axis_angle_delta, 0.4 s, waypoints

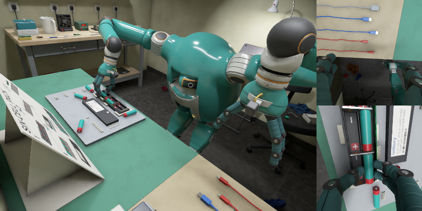R 444 -253 861, 29 -1 -96, 96 -1 29, 15, tips 0 -17 146, 12 15 147, -12 15 146. L 441 419 1037, 0 0 -100, 0 -100 0, 126, tips 0 75 145, 12 -74 147, -12 -74 147. Base. Camera 855 503 1324, -63 -58 -52, -72 69 10

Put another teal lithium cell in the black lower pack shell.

right position: 0.0 0.0 0.9; gripper: 2.2; thumb: 0.0 -0.3 0.0; index: 0.0 0.4 0.0; middle: 0.0 0.4 0.0
left position: 0.0 0.0 0.0
